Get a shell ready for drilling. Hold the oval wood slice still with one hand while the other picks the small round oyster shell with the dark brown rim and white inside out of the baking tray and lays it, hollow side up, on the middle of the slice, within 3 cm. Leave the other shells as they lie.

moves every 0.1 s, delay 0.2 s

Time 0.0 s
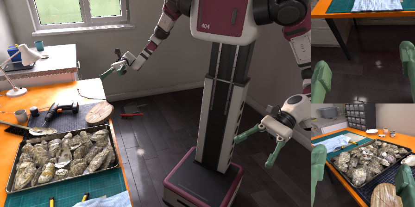C531 R441606498465507407414536535100e509566557 L570616372424550458447490584100e650579440

hold
R499500500499501498500
R498499500498502496500
R496498499496503493500
R495498499495504490500
R493497498494505488500
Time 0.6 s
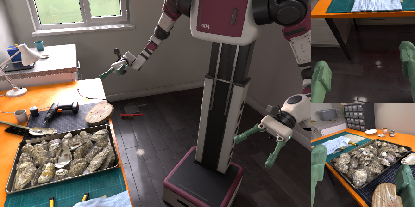C531 R440606498463506407417543536100e509566557 L570616372424550458447490584100e650579440

R492497499493506487500
R492498499492506486500
R492498499492506485500
R492497499492505485500
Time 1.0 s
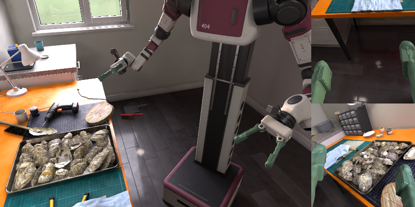C531 R437605498457504410428559537100e510567557 L570616372424550458447490584100e650579440

R492497499491505486500
R492498499491506486500
R492498499492505486500
R492499499492505486500
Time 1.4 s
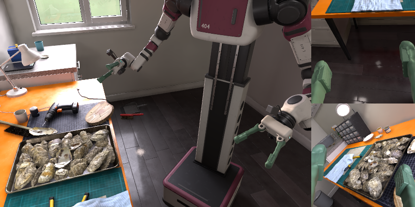C531 R434604497451503413447578532100e510567557 L571616372424550458447490584100e650579440

R492499499492505486500
R492498499491505485500
R492498499491505485500
R492499499492504486500
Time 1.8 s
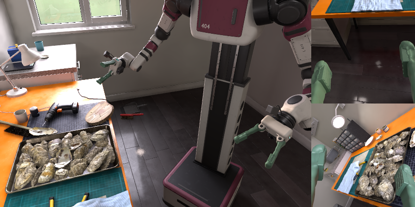C531 R430603497445503417468592524100e510567557 L571616372424550458447490584100e650579440

R492499499492504486500
R492499499492504487500
R494499499493504489500
R496499499494503491500
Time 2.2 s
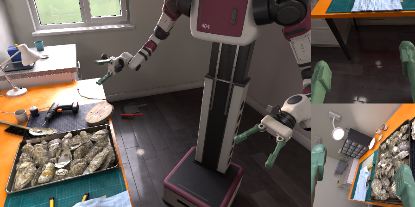C531 R427602497441505420491599513100e509566557 L571616372424550458447490584100e650579440

R497500500496502493500
R498500500498501496500
hold
hold
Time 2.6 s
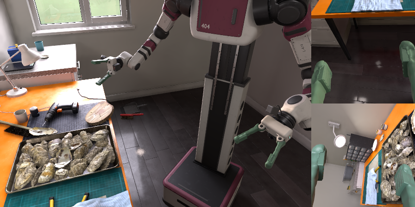C531 R425602496438506422504600505100e508566557 L571616372424550458447490584100e650579440

R500501500
R500505500e500505499 L500504500e500505500
R500511500e500512500 L500512500e500512500
R500518500e500518500 L500519500e500518500
R500523500e500523498 L500523500e498522501
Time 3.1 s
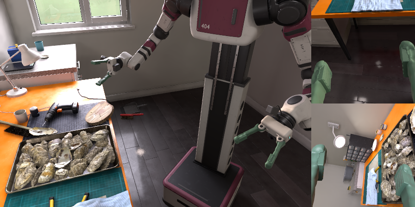C531 R425603496438506422504600505100e508567557 L570617372424550458447490584100e650580440

R500526500e500526495 L500526500e496523502
R500523500e500523497 L500523500e498521501
R500519500e500520500 L500520500e500520500
R500518500e500519501 L500519500e501519499
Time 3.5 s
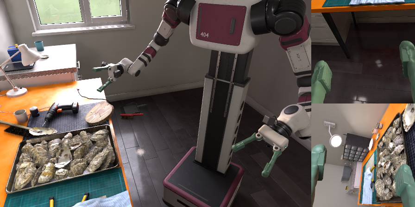C531 R425613496438506422504600505100e508577556 L570627372424550458447490584100e649589440

R500520500e500520500 L500519500e501520500
R500520500e500520500 L500519500e501520499
R500520500e500520500 L500520500e501520500
R500519500e500520500 L501520500e500520500
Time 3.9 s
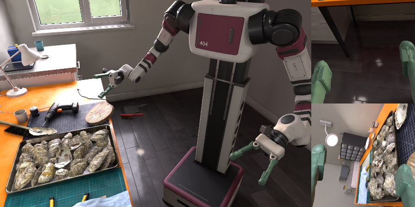C531 R425622496438506422504600505100e508586556 L570636372424550458447490584100e649598440

R500516500e499517502 L501516500e502518499
R500510500e499511505 L500510500e505514497
hold
hold
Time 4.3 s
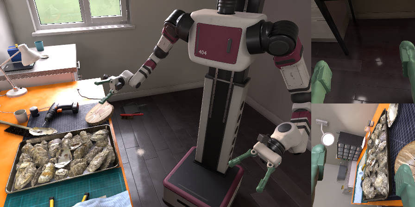C531 R425631496438506422504600505100e508594556 L571644372424550458447490584100e650607440

hold
hold
R497503498500503500500
R494507497500505500500
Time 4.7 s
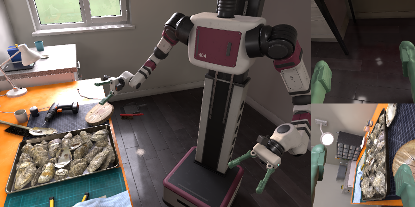C531 R425631496438506422504600505100e508595557 L570645372424550458447490584100e650608440

R494512496501506500500
R495515497501507499500
R497513499501505499500
R499510499
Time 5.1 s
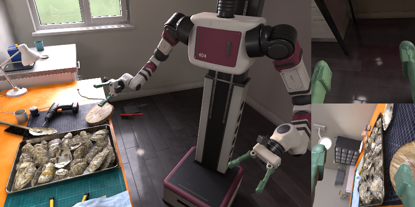C531 R423634495433507426504600505100e508598555 L570645372424550458447490584100e650608440

R500509500
R500508500
R500506500
R500504500
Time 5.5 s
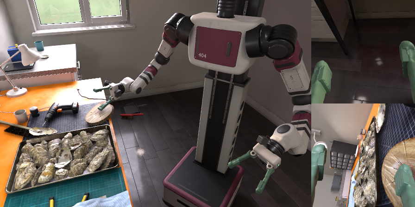C531 R422639495430508429505600506100e509602551 L570645372424550458447490584100e650608440

R503502501
R505502503
R509502505
R511501507
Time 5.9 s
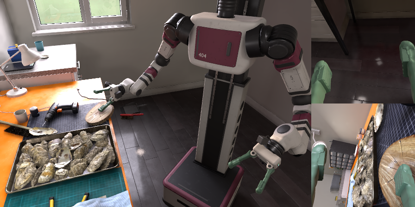C531 R422641495430507429505600505099e510603550 L570645372424550458447490584100e650608440

R509501507
R507501504500500500460
R504499502500500500460
R501497501500500500460
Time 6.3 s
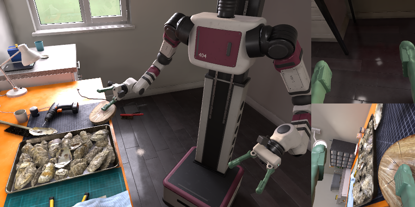C531 R426641497430508429505600505099e513602552 L571645372424550458447490584100e650608440

R500494500
R501493501
R508495504500500500460
R517498509500501500462
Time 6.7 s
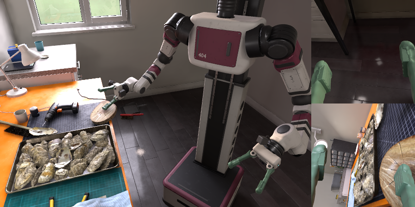C531 R427640498430507429505600505096e514600554 L570645372424550458447490584100e650608440

R526500514498503502500
R533502517497506505500
R535507518496509506500
R534512519495510506500
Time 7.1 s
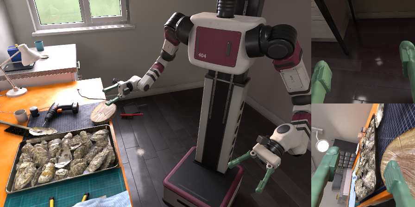C531 R434639501428506430504600504062e520598557 L570645372424550458447490584100e650608440

R529520517494510507500
R522528513495509507500
R512532507495508506500
R503531502496508505500
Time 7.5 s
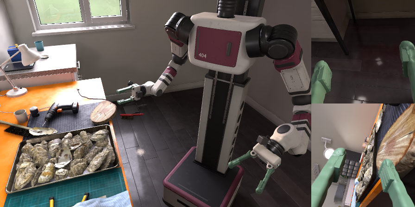C531 R449644510419494442494600497050e536603551 L571645372424550458447490584100e650608440

R498525499497506504500
R496518498498504503500
R497509499
R499503500500501500500
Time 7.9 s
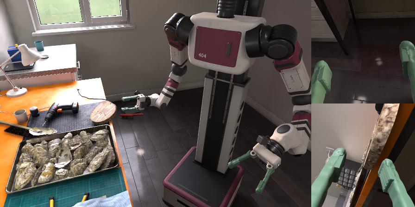C531 R452657511414483452485599492050e532613536 L570645372424550458447490584100e650608440

hold
hold
R494500497
R489500493
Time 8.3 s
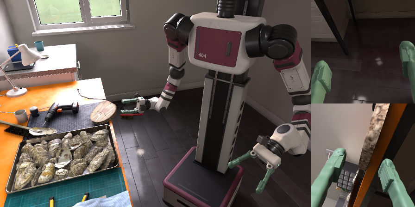C531 R452659511413482454484598492050e529615532 L570645372424550458447490584100e650608440

R483501490
R479501488
R479501488
R481501489500500500460
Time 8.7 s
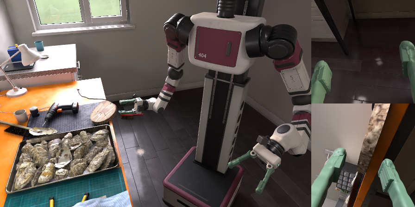C531 R447659508413482454484598492050e526616531 L570645372424550458447490584100e650608440

R485500491500500500460
R490500494500500500460
R495500498
R499500500500500500460
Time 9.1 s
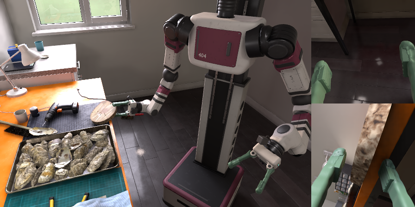C531 R439660504413482454484598492050e520618527 L570645372424550458447490584100e650608440

R500500500500500499460
R500500500500500499466
hold
hold
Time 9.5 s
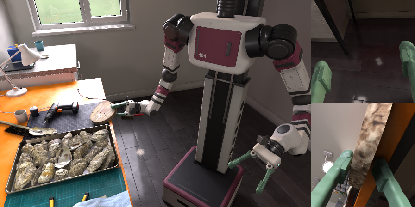C531 R437660503413482454484598492025e519618527 L570645372424550458447490584100e650608440

R500500500
R500498500
R500494500
R501488501
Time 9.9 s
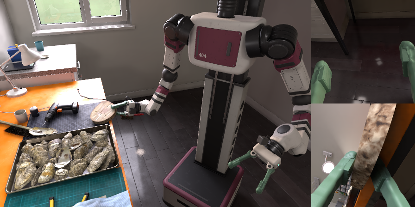C531 R437659503413482454484598492019e519618528 L570645372424550458447490584100e650608440

R503481501499500502500
R506477503
R510475505
R513475506
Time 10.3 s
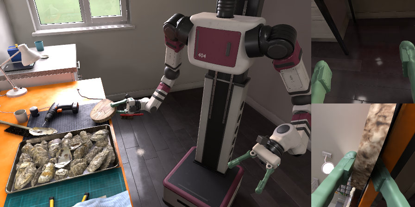C531 R438656503412484454486599492019e523615533 L570645372424550458447490584100e650608440

R513480505
R510486504
R505492502
hold
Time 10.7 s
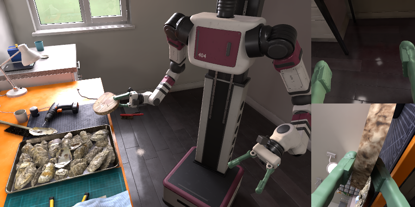C531 R443646506413483454485599492019e532610542 L570645372424550458447490584100e650608440

hold
R502498496500498501500 L497500501502501501460
R504496491500496501500 L493500502504501503460
R506495485499495501500 L488500502506502505460
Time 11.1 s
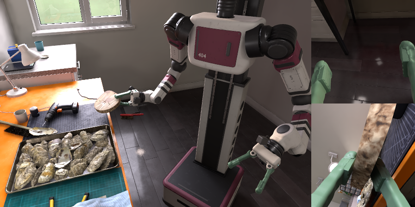C531 R444645506413483454485599492019e533609543 L570645372424550458447490584100e650608440

R507494480499493501500 L484499503508503506500
R508493475500490501500 L480498504511504507500
R509492471499489501500 L476498505512504508460
R510493467499488501500 L474498506513505509464
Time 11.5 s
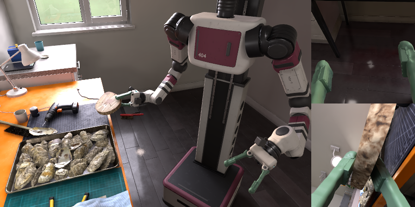C531 R446643500417483447486599491019e534609542 L565645373420548465450479584094e647611438

R510494465499487501500 L473498506515505509500
R509494464499487501500 L472497506515505509500
R509494464499487501500 L472496507515505509500
R509494464499487501500 L473496507515506509500
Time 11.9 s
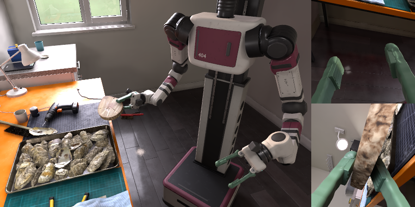C531 R450641486428483433488599488019e534611539 L553644376412543480460456581060e638615434

R508495464499488501500 L473496507515506509500
R508495463499488501500 L473495507515505509500
R509495463500487501500 L473495507515505508500
R509495463499487501500 L473495507515505508500
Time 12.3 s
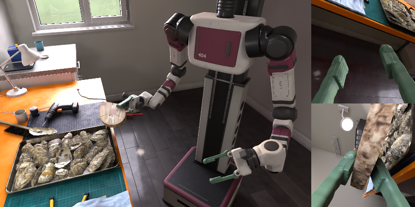C531 R454639470442483420490598486019e531614534 L541642379405533497475433570050e627619429

R508495463499488500500 L474494507515505508500
R509494462499488500500 L474493507515506507500
R509494462499488501500 L473493508515506507500
R509494463499488501500 L473493508515505507500
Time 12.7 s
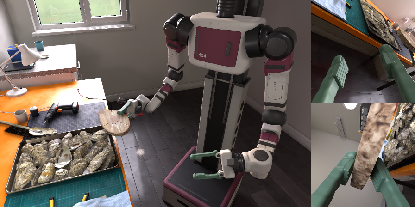C531 R457638454459483410493599484019e526617528 L528640382402519511489416554050e615621425

R509493463499488500500 L474493508516505507500
R510492462499488500500 L474492509516505507500
R510492462499488500500 L474492509516505506500
R510492463499488500500 L475492508515505505500
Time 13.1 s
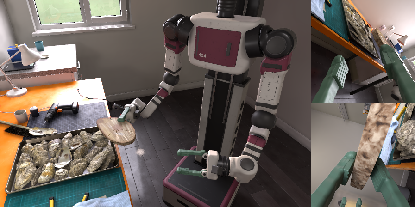C531 R461636437476483404496599484019e520620519 L516637386403504522503405532050e602620421

R509492466499489500500 L477492508514505505500
R508492471498491500500 L480492507512504504500
R507492476498492500500 L484493506510503503500
R506493482499494500500 L488495505508502502500
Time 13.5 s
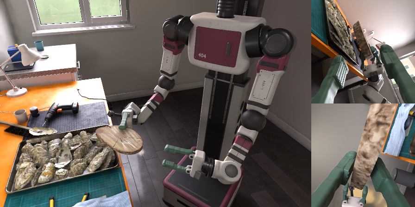C531 R465634421494483402499599483019e513621509 L505634389405490529513401508050e591618418

R504495488499496500500 L492496504505501502500
R502496494 L496498502502501501500
hold
hold
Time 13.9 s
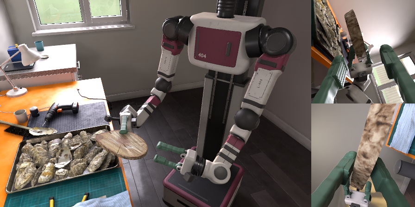C531 R467632412504483402501598483019e509621502 L499631392406482531517402495050e584616417

hold
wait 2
R501498500
R501498500498500500500 L501499501
R501498501
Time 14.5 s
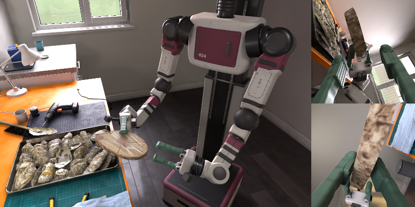C531 R467631412504483402501598483019e509621502 L498631392407482531517402495050e584615416

hold
hold
L496499501
L492499503
L487500505
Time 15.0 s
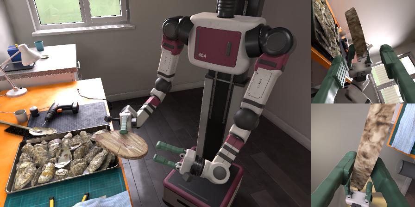C531 R468631412504482402501598482019e509621502 L499631392407482531517402495050e584615416

L483500506
L482499506
L482499506
L484500506
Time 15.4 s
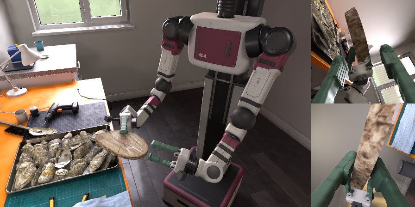C531 R468631412504482402501598482019e509621502 L493631394407482531517402495050e580614416

L486500505500500500460
L489499504500500500460
L492499503500500500460
L496500502
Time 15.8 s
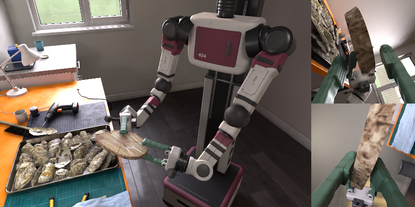C531 R468631412504482402501598482019e509621502 L485631396407482531517402494050e573610415

L500500501500500500460
L501499500500500500460
hold
hold
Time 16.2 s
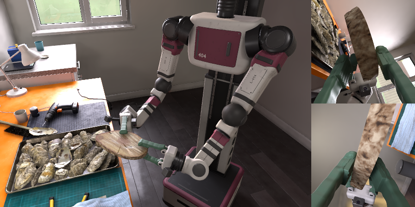C531 R468631412504482402501598482019e509621502 L483631397407482531517402494033e571609414

hold
hold
R501498500499500500531
hold
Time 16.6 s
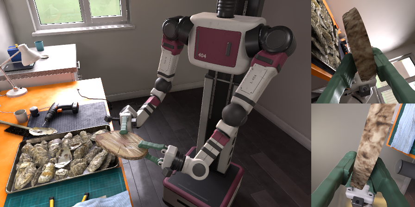C531 R468631412504483402501598483019e509621502 L483631397407482531518402494019e571609414

hold
hold
hold
hold
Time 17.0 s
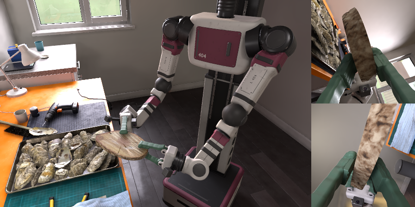C531 R468631412504483402501598483023e509621502 L483631397407482531517402494019e571609414

hold
hold
hold
hold
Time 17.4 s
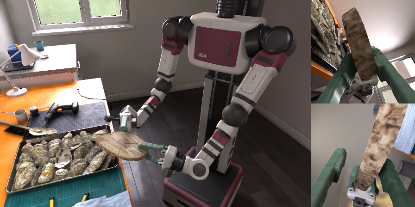C531 R468631412504482402501598482050e509621502 L483632397407483531516401495019e571609414

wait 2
R500500503
R500499508
R500499515
R500499521
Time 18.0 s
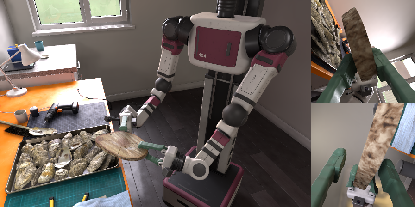C531 R468631413504482402501598482050e509621502 L483632397407483531516401495019e571609414

R499499523
R499499524
R500500518502498500540
R502500507504495499540
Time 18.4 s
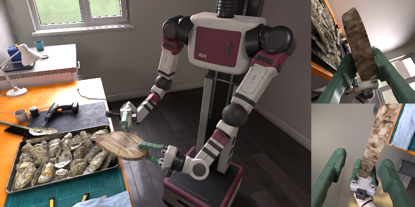C531 R467631422504482402501598482050e510621509 L483631397407483531516401495019e571609414

R504500499507492498540
R504499497510489498540
R504499497512488498540
R503499498513488499540
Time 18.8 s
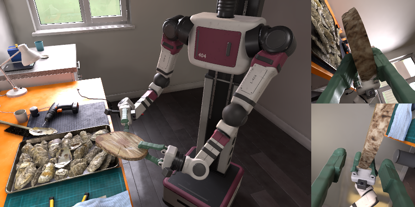C531 R468631424512490401504599491051e508620514 L483631397407483531516401495019e571609414

R501498499514489500538
R499497499515490500500
R497496500515491501500
R494496501515492502500
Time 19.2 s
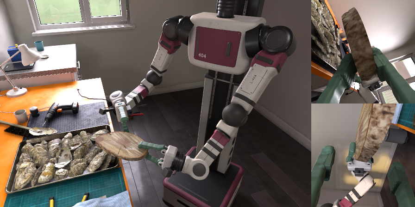C531 R469631423529510405506599513084e498616515 L483632397407483531516401495019e571609414

R491496502516494503500
R488494502516495505500
R485494502516496507500
R483495502515498509500
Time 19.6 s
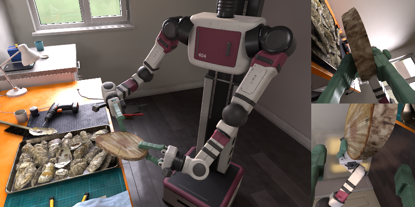C531 R465629424538534414500593537100e486611515 L483632397407483531516401495019e571609414

R482495502514500510500
R480495501513501511500
R479495499513501512500
R478496497512502513500
